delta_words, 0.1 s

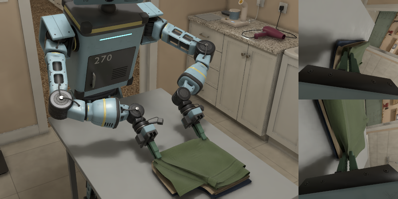R 48 873 1120, 46 53 -71, 29 -85 -44, 7. L 246 864 1243, 43 61 -67, 34 -80 -51, 7. Base. Camera 1723, 1 48 88, 100 -2 0

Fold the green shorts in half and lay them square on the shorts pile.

R right 1 near 1 tipaway 0 close 1 L right 3 down 6 away 1 tipaway 1 close 3 B500500500
